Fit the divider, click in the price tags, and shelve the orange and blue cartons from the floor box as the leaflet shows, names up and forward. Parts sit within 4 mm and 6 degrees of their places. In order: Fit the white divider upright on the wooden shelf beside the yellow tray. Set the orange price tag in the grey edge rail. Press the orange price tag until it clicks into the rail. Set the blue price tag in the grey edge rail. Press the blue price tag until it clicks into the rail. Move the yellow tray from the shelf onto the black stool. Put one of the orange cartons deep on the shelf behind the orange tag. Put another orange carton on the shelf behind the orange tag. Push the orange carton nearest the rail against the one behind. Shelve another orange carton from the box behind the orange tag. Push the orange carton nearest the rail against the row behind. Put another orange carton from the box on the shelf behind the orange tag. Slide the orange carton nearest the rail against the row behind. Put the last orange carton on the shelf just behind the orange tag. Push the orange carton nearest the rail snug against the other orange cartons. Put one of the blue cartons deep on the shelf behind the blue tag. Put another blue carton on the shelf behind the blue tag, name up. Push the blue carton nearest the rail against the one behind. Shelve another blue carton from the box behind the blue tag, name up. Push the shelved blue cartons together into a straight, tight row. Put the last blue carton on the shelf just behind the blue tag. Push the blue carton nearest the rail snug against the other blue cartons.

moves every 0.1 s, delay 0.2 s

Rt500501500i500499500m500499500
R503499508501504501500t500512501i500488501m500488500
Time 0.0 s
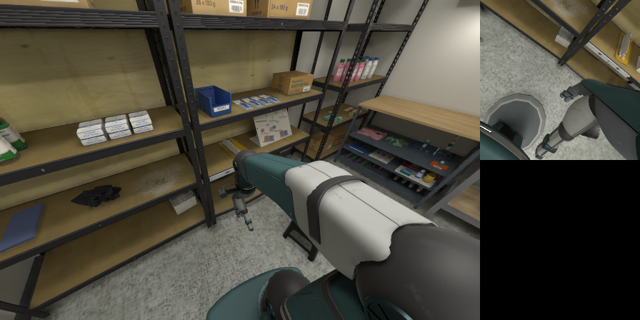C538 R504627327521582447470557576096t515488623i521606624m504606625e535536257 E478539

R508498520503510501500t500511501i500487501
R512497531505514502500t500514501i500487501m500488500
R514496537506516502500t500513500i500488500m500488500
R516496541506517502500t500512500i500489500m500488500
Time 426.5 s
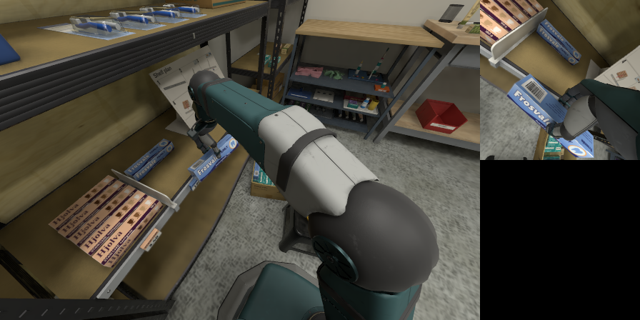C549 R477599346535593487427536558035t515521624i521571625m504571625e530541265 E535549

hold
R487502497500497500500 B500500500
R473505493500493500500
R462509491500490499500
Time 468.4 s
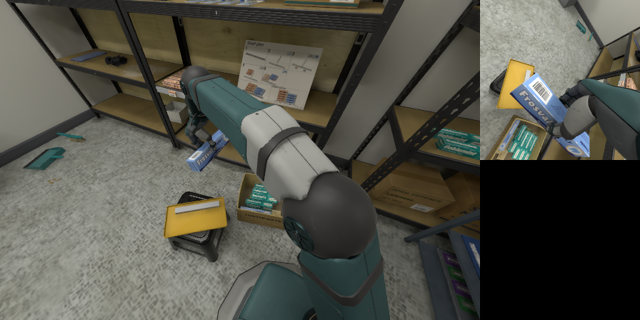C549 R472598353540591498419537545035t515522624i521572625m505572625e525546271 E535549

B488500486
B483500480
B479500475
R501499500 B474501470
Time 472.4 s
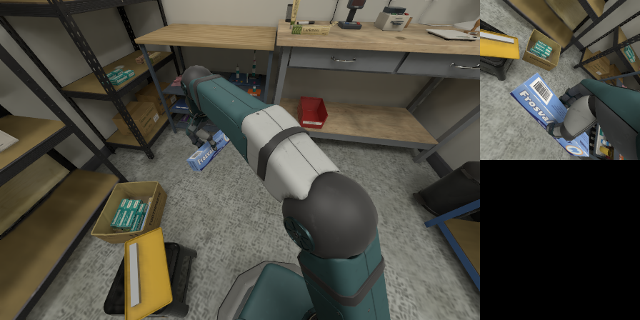C549 R472599353540591498419537545035t515522624i521572625m504572625e525546270 E535549

B471501473
B475501478
B480500482
R499499499 B485500487
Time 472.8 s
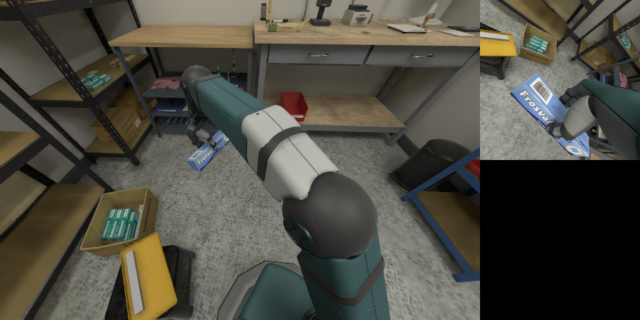C549 R472598353540591498419537545035t515522624i521572625m504572625e525546271 E535549

B490500490
B494500494
hold
hold
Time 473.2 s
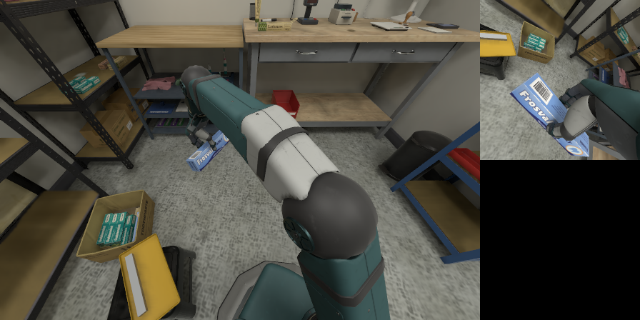C549 R472598353540591498419537545035t515522624i521572625m504572625e525546271 E535549

hold
hold
hold
hold
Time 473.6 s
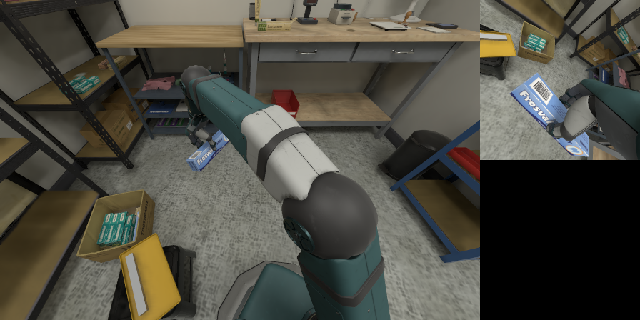C549 R472598353540591498419537545035t515522624i521572625m504572625e525546271 E535549

hold
hold
hold
B497500499
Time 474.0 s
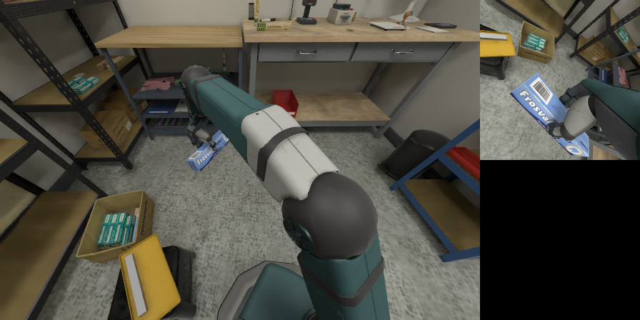C549 R472598353540591498419537545035t515522624i521572625m504572625e525546271 E535549

B492500496
B486500494
B480500492
B473500490
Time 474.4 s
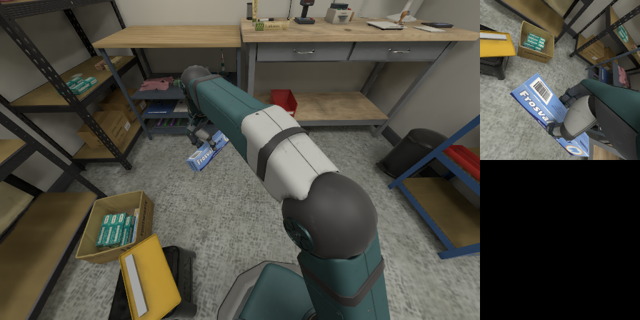C549 R472598353540591497419537545035t515522624i521572625m504572625e525546271 E535549

B467500487
B462500484
B457500480
B451501476
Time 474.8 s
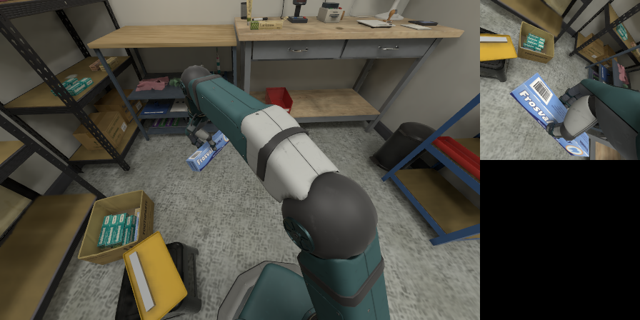C549 R472598353540591498419537545035t515522624i521572625m504572625e525546271 E535549

B447501473
R501499500 B443501472
B439501470
B435502466
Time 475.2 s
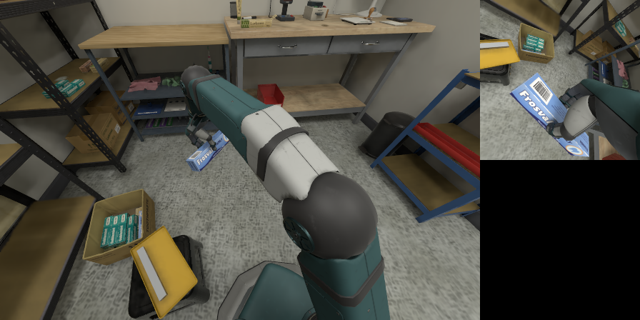C549 R472598353540591498419537545035t515522624i521572625m504572625e526546274 E535549

B433502464
B431502464
B429502464
B426503463
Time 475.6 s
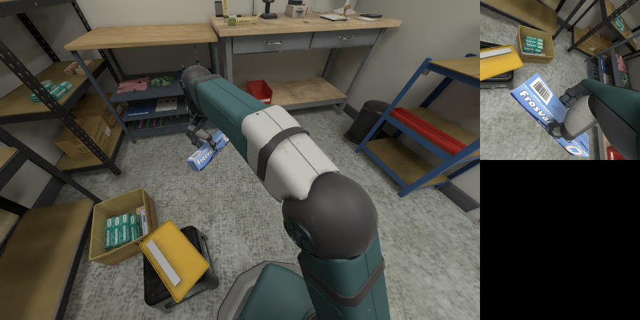C549 R472598353540591498419537545035t515522624i521572625m504572625e525546271 E535549

B425503462
B426503463
B427503464
B427503464
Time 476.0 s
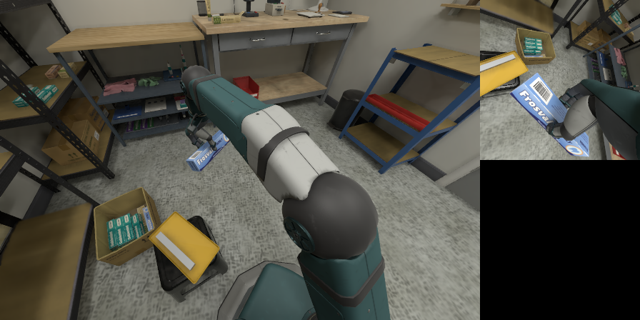C549 R472598353540591498419537545035t515522624i521572625m504572625e525546271 E535549

B428502465
B430502465
B432502465
B435502466
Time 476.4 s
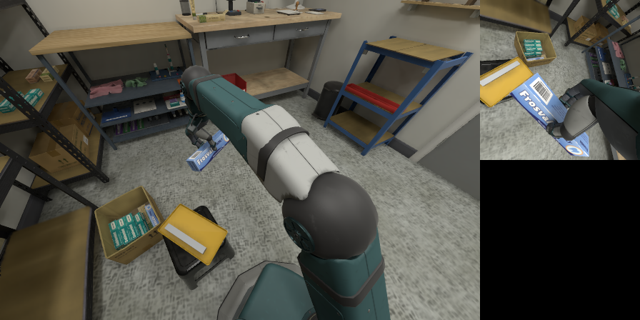C549 R472598353540591498419537545035t515522624i521572625m504572625e525546271 E535549

R500499500 B438502469
B443502471
B447502473
B451502476
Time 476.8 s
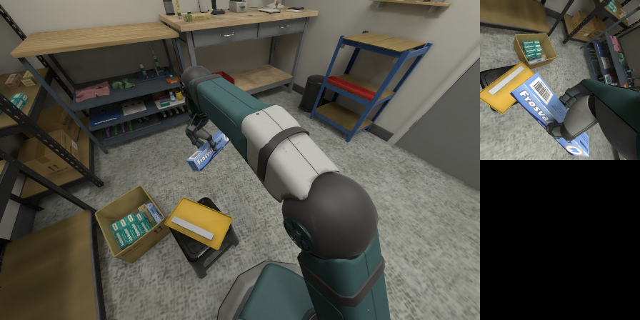C549 R472598353540591498419537545035t515522624i521572625m504572625e525546271 E535549

B456501479
B461501483
R499499500 B467501485
B473501487
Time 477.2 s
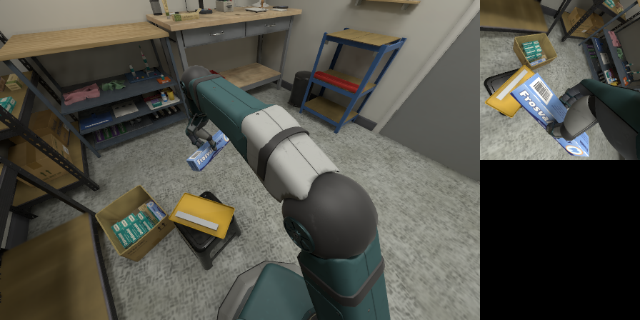C549 R472598353540591498419537545035t515522624i521572625m504572625e525546271 E535549

B479501491
B485500495
B491500497
B497500499
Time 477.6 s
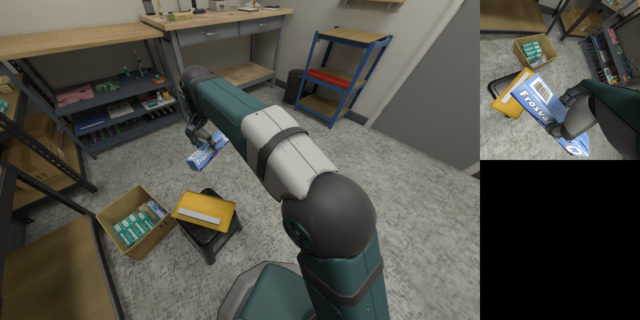C549 R472598353540591498419537545035t515522624i521572625m504572625e525546271 E535549

B500500504
B501500513
B500500524
R500499499 B500500535
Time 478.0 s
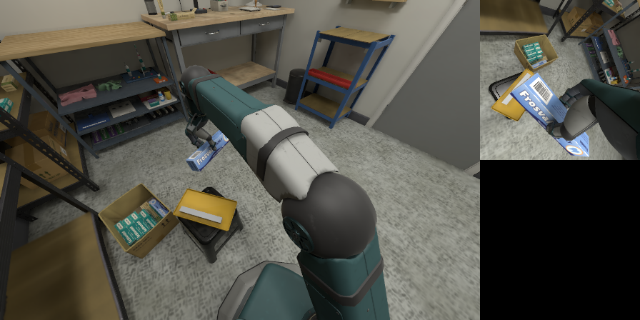C549 R472598353540591498419537545035t515522624i521572625m504572625e525546271 E535549

Rt501512498i500491498m500494498 B500500545
B500500553
R499500500 B500500560
B500500566
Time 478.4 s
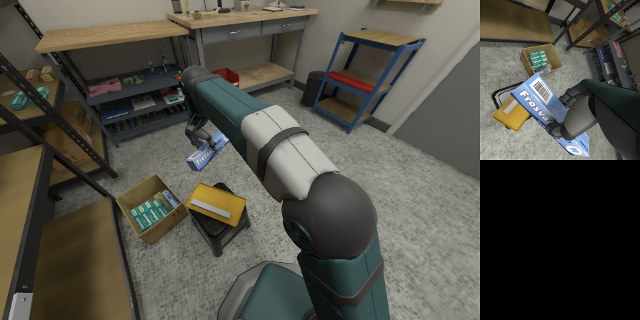C549 R472598353540591498419537545035t515522624i521571625m504572625e525546271 E535549

R500499499 B500500572
B499500576
B499501579
B500501581
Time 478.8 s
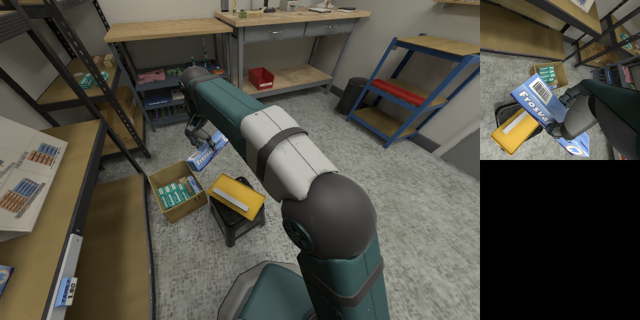C549 R471598353540591497419537545035t515522624i521571625m504572625e525546271 E535549

R500499500 B500501583
B500501581
B499501579
B499501576
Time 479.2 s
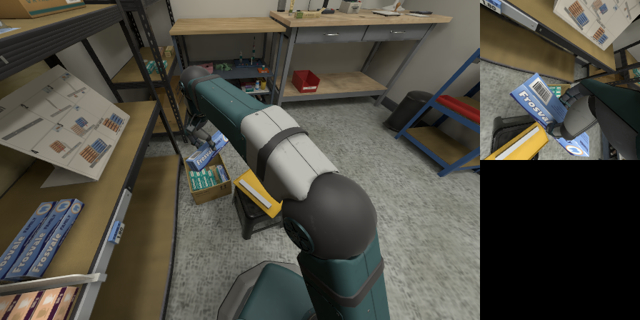C549 R471598353540591497419537545035t515522624i521571625m504572625e527546272 E535549

B499501572
B500501566
B500501558
B500501551
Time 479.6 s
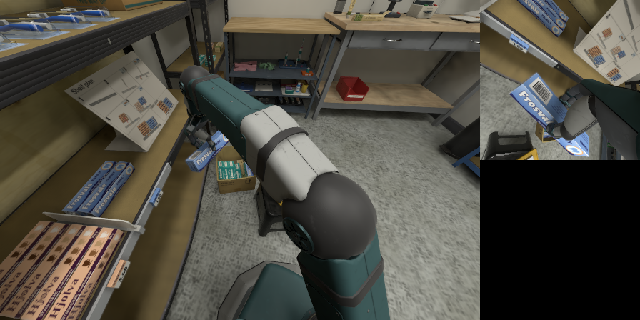C549 R471598353540591498419537545035t515522624i521571625m504572625e525546271 E535549

B499501543
R501499500 B499501534
B499501525
R501499501 B500501515
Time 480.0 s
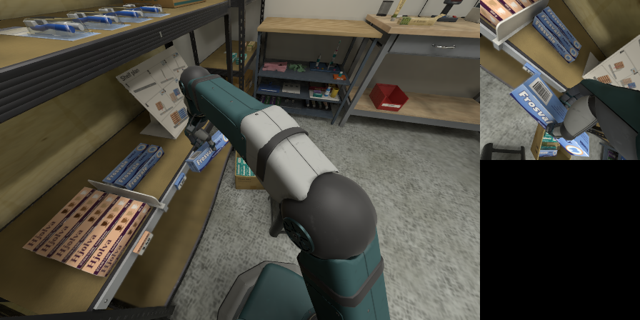C549 R471598353540591498419537545035t515522624i521571625m504572625e525546271 E535549

R501500501
hold
hold
hold
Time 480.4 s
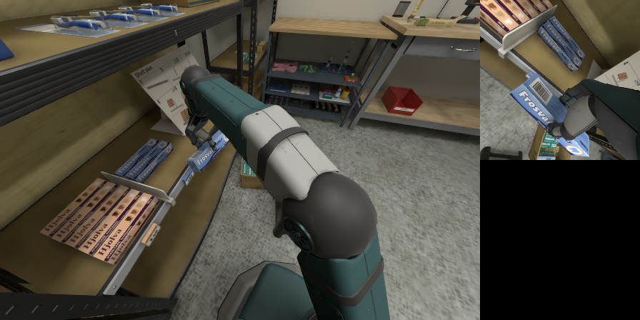C549 R472599353540591498419537545035t515522624i521571625m504572625e525546271 E535549

R488504492500497500500 B500500500
R475509483500495500500
R465513476500493500500
R462515474500492500500
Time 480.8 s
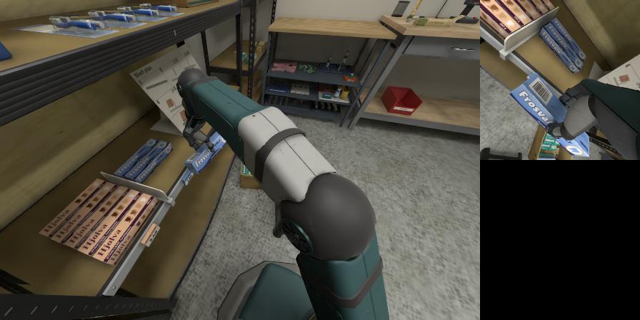C549 R465601349540591499416537541035t515521624i521571625m504572625e523546270 E535549

R461516478500492500500
R464515485500494500500
R470515494500496500500
R478514501500498500500
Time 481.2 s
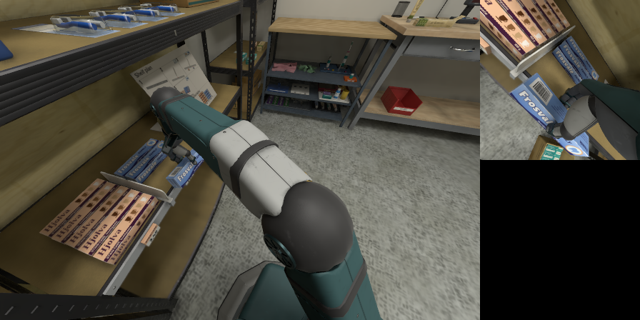C549 R451607341540591503413537532035t515521624i521571625m504572625e516549269 E535549

R487514502500499500500
R495513501t501509499i500494499m500496499
R499507500t500503500i500498500m500499500
Rt500499500i500501500m500501500
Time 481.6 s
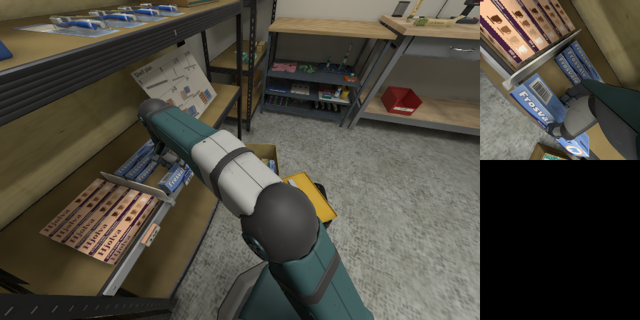C549 R444614342540591504412538530035t515521624i521571625m504572625e512553272 E535549

R499500500t500498500i500504500m500504500
R498500500t500496500i500506500m500506500
R495498501500499500500t500495499i500506500
R491495503
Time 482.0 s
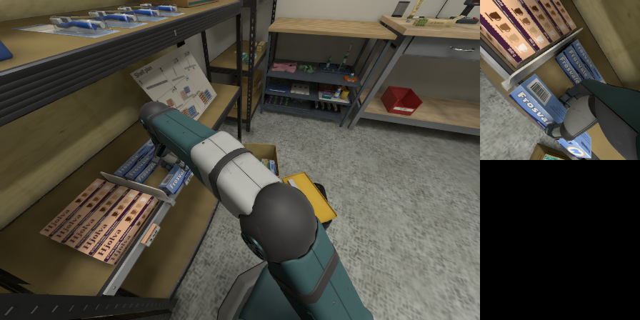C549 R444614342540591504412537530044t515517625i521576625m504576625e512553272 E535549

R488494504500499500500
R488495504500499500500t500499500
R488496503500499500500t500501500
R488497503500499500500
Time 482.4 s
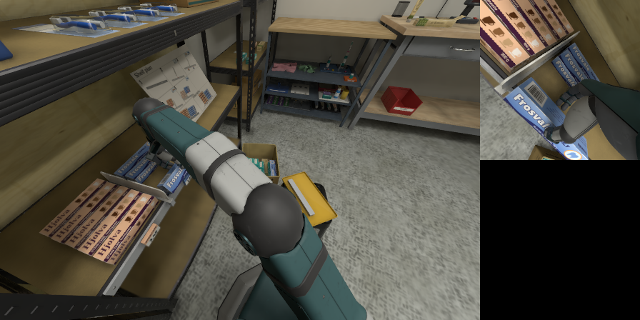C549 R439612344540591505412537528050t515514624i521578625m504578625e508558274 E535549

R487498504500499500500
R489497504500499500500
R494490502
R500483500502501502500
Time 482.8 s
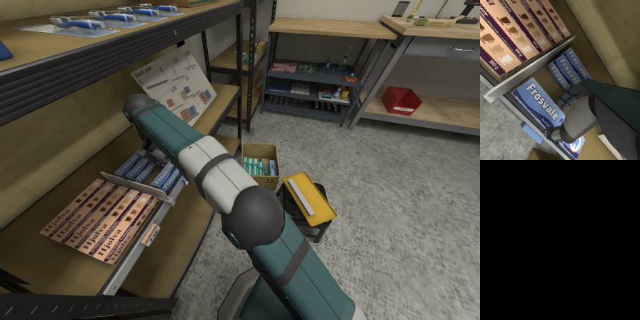C549 R434611345540591505411538527049t515514624i521578625m504578625e503564277 E535549

R505485500505503507500
R509491500508506511500
R511495499509507513500
R510497499509507514500
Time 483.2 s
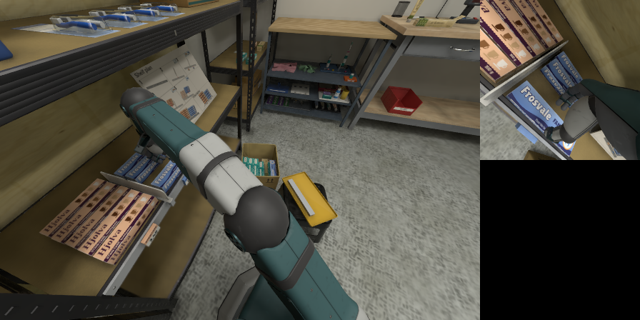C549 R435606346532594509410528533049t515514624i521578625m504578625e509556273 E535549

R510498499510506514500
R510498499510506514500
R510498499509506515500
R510499499509506515500
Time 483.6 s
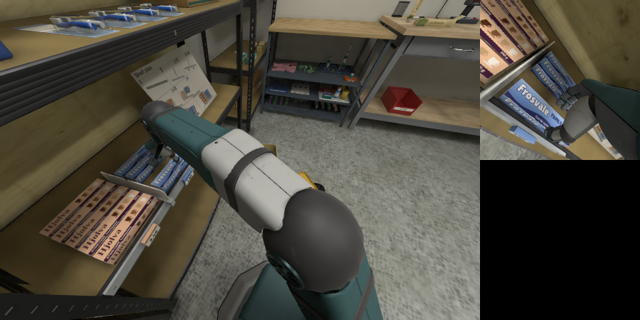C549 R439605346514597521411503545049t515514624i521578625m504578625e521543262 E535549

R511499499509506515500
R511498499509506515500
R509498499508505514500
R508499499507504512500
